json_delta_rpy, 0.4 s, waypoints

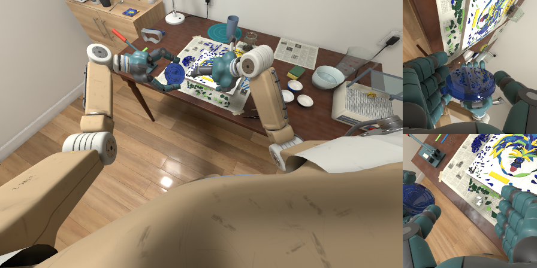R 567 -214 171, 68 29 -68, -5 -90 -43, 112, tips 0 -71 180, 43 67 183, 14 67 183, -14 67 183, -43 67 183. L 620 -60 184, -3 -90 -44, 63 -36 69, 84, tips 0 60 180, 43 -50 184, 14 -50 184, -14 -50 184, -43 -50 184. Camera 88 -22 612, 42 -14 -90, -31 -95 0

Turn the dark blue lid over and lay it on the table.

{"right": {"position": {"x": 0.4, "y": -2.5, "z": -1.9}, "rotation": {"roll": -0.2, "pitch": -0.1, "yaw": 0.2}, "thumb": {"thumb_x": 0.0, "thumb_y": 0.0, "thumb_z": -0.1}, "index": {"index_x": 0.0, "index_y": 0.4, "index_z": 0.0}, "middle": {"middle_x": 0.0, "middle_y": 0.4, "middle_z": 0.0}, "ring": {"ring_x": 0.0, "ring_y": 0.4, "ring_z": 0.0}, "little": {"little_x": 0.0, "little_y": 0.4, "little_z": 0.0}}, "left": {"position": {"x": 1.4, "y": 10.6, "z": 4.6}, "rotation": {"roll": 5.7, "pitch": -38.2, "yaw": -21.9}, "grip": 0.45, "thumb": {"thumb_x": 0.0, "thumb_y": -8.8, "thumb_z": 0.0}, "index": {"index_x": 0.0, "index_y": 3.9, "index_z": 0.3}, "middle": {"middle_x": 0.0, "middle_y": 3.9, "middle_z": 0.3}, "ring": {"ring_x": 0.0, "ring_y": 2.7, "ring_z": -0.1}, "little": {"little_x": 0.0, "little_y": 3.9, "little_z": 0.3}}}
